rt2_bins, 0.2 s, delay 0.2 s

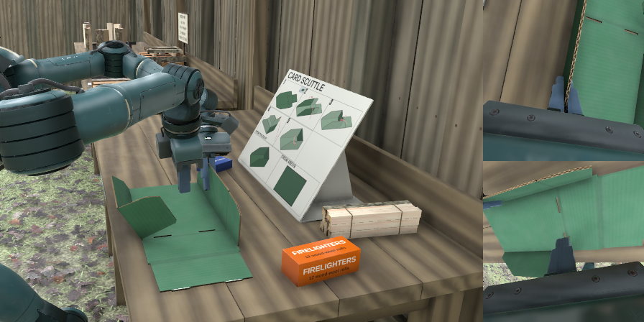R 470 -76 125, 2 27 -96, 21 -94 -26, 0. L 529 125 42, 6 -51 -86, -98 -19 5, 2. Base. Camera 465 -937 474, 12 94 -33, 99 -12 3

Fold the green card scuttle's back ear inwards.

0 156 129 129 125 138 128 255 128 128 128 128 128 128 255 128 128 128
